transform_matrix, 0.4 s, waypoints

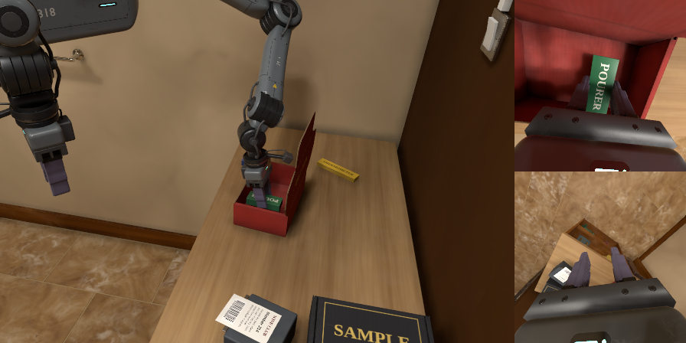R 363 -204 351, 0 0 -100, -99 12 0, 40. L 378 317 55, 20 12 -97, 50 -86 0, 39. Base. Camera 1034 -348 797, -59 57 -57, 67 74 4
right matrix: -0.117 -0.993 0.001 0.363 -0.993 0.117 0.003 -0.204 -0.004 -0.001 -1.000 0.351; gripper: 0.040
left matrix: 0.842 0.502 0.196 0.378 0.489 -0.865 0.115 0.317 0.227 -0.001 -0.974 0.055; gripper: 0.039
base: 0.000 0.000 0.000

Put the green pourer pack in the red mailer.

right matrix: -0.116 -0.993 0.001 0.363 -0.993 0.116 0.004 -0.204 -0.004 0.000 -1.000 0.351
left matrix: 0.842 0.502 0.199 0.377 0.489 -0.865 0.114 0.317 0.230 0.001 -0.973 0.022; gripper: 0.034
